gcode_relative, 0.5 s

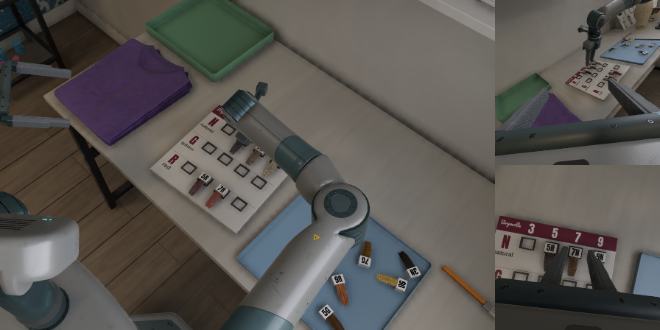R 692 105 66, 38 3 -93, 9 -100 0, 42. L 371 458 258, 74 -58 -34, -65 -75 -14, 128. Base. Camera 100 -334 1103, 42 34 -84, 66 -75 2

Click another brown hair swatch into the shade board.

T1 G91 G1 X-62.2 Y-72.2 Z10.7 A-0.4 B2.1 C36.8 S41.8
